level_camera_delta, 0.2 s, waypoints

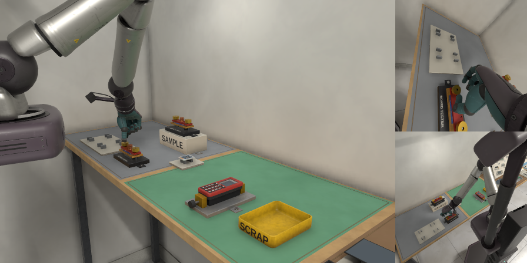R -256 317 1104, 0 100 0, -6 0 100, 20, tips 17 22 106, 17 71 108, 7 44 74, -10 41 66, -22 40 59. Base. Camera 379, 0 25 97, 100 1 0

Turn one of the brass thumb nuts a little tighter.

R497514499500499500501t500500500i500500500m500500500r500500500l501500499
